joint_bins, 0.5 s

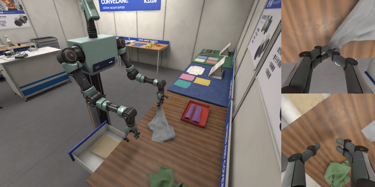R joints 18 -6 77 -5 -95 -64, 518 -196 953, 0 0 -100, 42 91 0, 42, tips 0 -30 146, 12 29 147, -12 29 147. L joints 13 11 76 11 -89 81, 487 319 915, 0 0 -100, -10 -99 0, 0, tips 0 6 144, 12 -6 146, -12 -5 145. Torso joints 934. Base. Camera 902 -634 1716, -47 69 -55, 83 56 -2

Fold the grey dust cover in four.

128 128 128 128 128 128 84 128 128 128 128 128 128 128 128 128 118 113 144 114 122 133 0 128 128 128 128 128 128 128 128 128 128 139 156 128
